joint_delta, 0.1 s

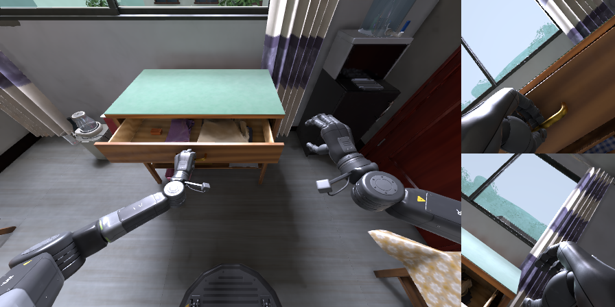R joints 62 79 -71 133 -29 -44 104, 533 -254 297, 80 15 -58, 57 11 81, 54, tips 15 13 124, 21 81 125, 4 81 125, -13 82 121, -27 84 110. L joints 42 38 -64 96 -40 -50 94, 615 174 64, 68 -1 -73, -73 1 -68, 6, tips 15 -38 122, 20 -58 125, 5 -59 124, -13 -59 121, -27 -58 110. Torso joints 170. Base. Head 0 39. Camera 168 -1 632, 65 0 -76, 0 -100 0

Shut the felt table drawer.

R500500500499500500500501t500500500i500500500m500500500r500499500l500500500 L526474509442510532498494t506466481i500522490m500509496r501504499l500500500 B500500500
